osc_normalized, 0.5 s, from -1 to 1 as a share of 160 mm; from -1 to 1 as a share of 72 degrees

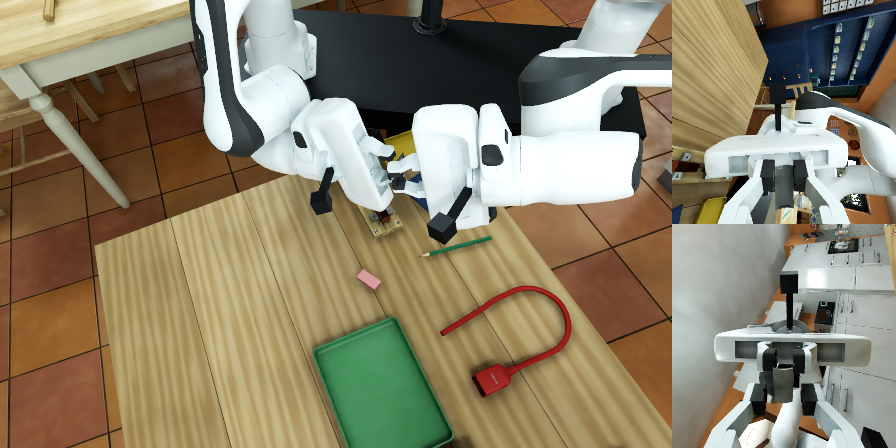R 526 -30 221, 35 86 38, 14 35 -93, 29. L 554 -14 230, 1 -96 -26, -13 -26 96, 15. Camera 936 -2 737, -50 -14 -86, -19 98 -6

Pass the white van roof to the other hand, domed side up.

[0.007, 0.018, 0.007, 0.000, 0.000, 0.000, 0.66, 0.000, 0.001, 0.000, 0.000, 0.000, 0.000, 1.00]
